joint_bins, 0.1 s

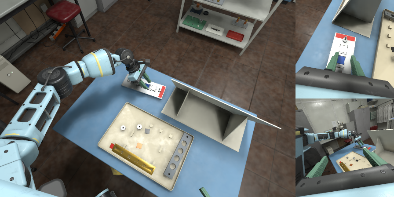R joints 66 42 -34 125 111 -46 142, 423 -40 289, 2 100 -7, 100 -2 -4, 110. L joints 97 60 -73 60 -67 63 -65, 622 465 62, 33 -46 -82, -81 -59 0, 37. Torso joints 349. Base. Camera 364 67 783, 26 39 -88, 84 -54 1

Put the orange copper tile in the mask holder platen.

128 128 128 128 128 128 128 255 127 136 128 152 124 120 144 91 128 128 128 128
